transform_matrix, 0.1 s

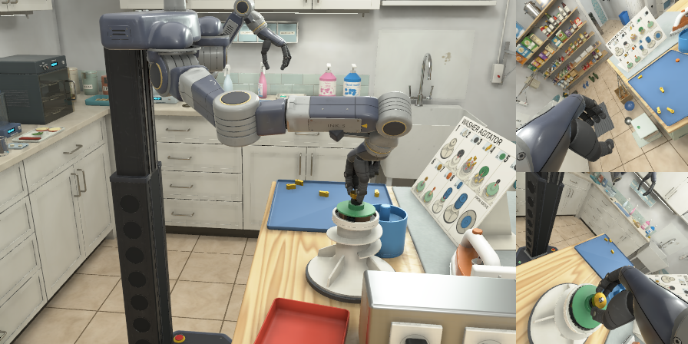R 525 -336 223, 0 1 -100, -26 97 1, 26, tips 17 26 124, 24 67 126, 6 67 125, -10 42 56, -22 42 51. L 282 421 406, 0 0 -100, -100 0 0, 40, tips 15 -19 124, 21 -74 125, 4 -75 125, -12 -75 122, -27 -77 109. Base. Camera 407 -1359 635, -10 94 -34, 99 10 0
right matrix: -0.966 -0.260 -0.002 0.525 -0.260 0.966 0.010 -0.336 -0.001 0.010 -1.000 0.223; gripper: 0.026; thumb: 0.017 0.026 0.124; index: 0.024 0.067 0.126; middle: 0.006 0.067 0.125; ring: -0.010 0.042 0.056; little: -0.022 0.042 0.051
left matrix: -0.001 -1.000 0.001 0.282 -1.000 0.001 0.002 0.421 -0.002 -0.001 -1.000 0.406; gripper: 0.040; thumb: 0.015 -0.019 0.124; index: 0.021 -0.074 0.125; middle: 0.004 -0.075 0.125; ring: -0.012 -0.075 0.122; little: -0.027 -0.077 0.109
base: 0.000 0.000 0.000

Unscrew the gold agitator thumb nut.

right matrix: -0.988 -0.153 -0.001 0.525 -0.153 0.988 0.000 -0.336 0.001 0.001 -1.000 0.223; gripper: 0.032; thumb: 0.016 0.023 0.124; index: 0.024 0.071 0.125; middle: 0.006 0.072 0.125; ring: -0.011 0.042 0.056; little: -0.021 0.041 0.051
left matrix: -0.001 -1.000 0.001 0.281 -1.000 0.001 0.001 0.421 -0.001 -0.001 -1.000 0.406; index: 0.021 -0.073 0.125; little: -0.027 -0.078 0.109
base: 0.000 0.000 0.001
